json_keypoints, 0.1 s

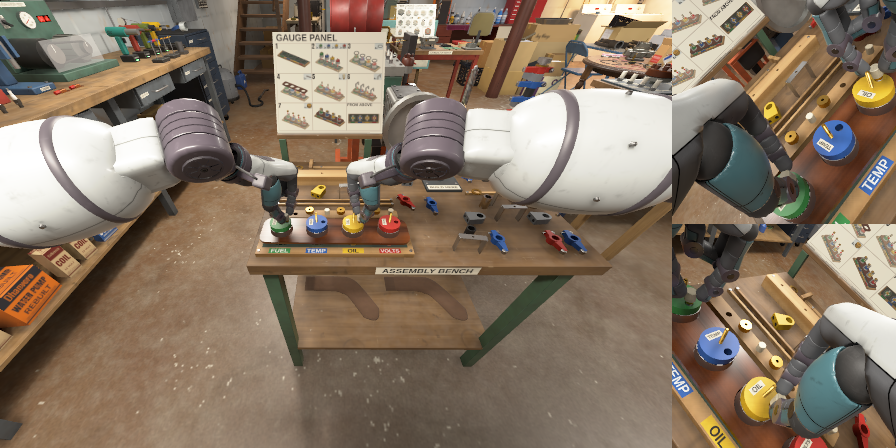R 688 -57 89, 5 3 -100, 91 42 6, 0, tips 21 45 153, 24 73 155, 9 56 79. L 688 117 89, 6 -2 -100, -91 42 -6, 1, tips 21 -43 153, 24 -72 155, 9 -55 78. Base. Head 0 43. Camera 262 0 449, 73 0 -68, 0 -100 0
{"right": {"points": [682.5, -60.4, 209.1, 679.4, -60.8, 88.7, 697.5, -52.4, 89.9], "thumb": [21.4, 44.7, 153.3], "index": [24.4, 73.2, 155.3], "middle": [8.5, 56.1, 78.7]}, "left": {"points": [681.0, 119.9, 208.6, 678.5, 121.5, 88.2, 697.1, 112.9, 89.4], "thumb": [21.1, -42.8, 153.0], "index": [24.1, -72.1, 154.9], "middle": [8.7, -55.4, 78.3]}, "base": [0.0, 0.0, 0.000], "head": [0.001, 0.750]}

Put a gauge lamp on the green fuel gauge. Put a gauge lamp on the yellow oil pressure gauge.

{"right": {"points": [682.5, -60.4, 204.0, 679.4, -60.8, 83.7, 697.5, -52.4, 84.8], "thumb": [22.4, 54.4, 150.5], "index": [25.9, 62.6, 152.1], "middle": [8.5, 56.1, 78.6]}, "left": {"points": [681.0, 120.0, 204.1, 678.8, 121.5, 83.7, 697.0, 113.1, 85.0], "thumb": [22.3, -51.5, 150.1], "index": [25.8, -63.8, 151.8], "middle": [8.7, -55.4, 78.1]}, "base": [0.1, -0.1, 0.000]}
